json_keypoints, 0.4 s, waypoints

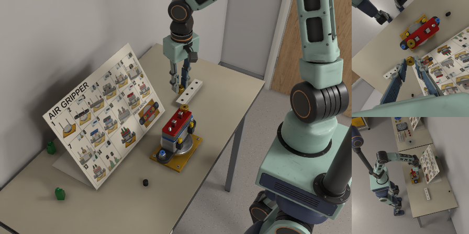R 447 -30 232, 1 -1 -100, 37 93 0, 25. Base. Camera -3 801 1054, 34 -61 -72, -87 -50 1
{"arm": {"points": [446.3, -29.3, 351.5, 438.8, -51.0, 231.6, 455.4, -9.3, 231.4]}, "base": [0.0, 0.0, 0.000]}

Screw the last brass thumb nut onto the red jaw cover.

{"arm": {"points": [415.9, 72.9, 346.5, 423.2, 56.1, 226.5, 409.5, 90.5, 226.6]}, "base": [-0.6, 0.6, 0.000]}
